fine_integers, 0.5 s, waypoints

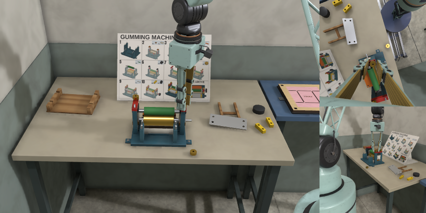R 396 -520 979, 1 0 -100, 45 89 0, 33. Base. Camera 468 509 1627, 1 -84 -55, -100 -2 1
39569,-52035,97870,7249,30511,15,3252,0,0,0

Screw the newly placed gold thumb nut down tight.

39586,-52053,97887,-5163,30934,31,3249,-2,-6,3
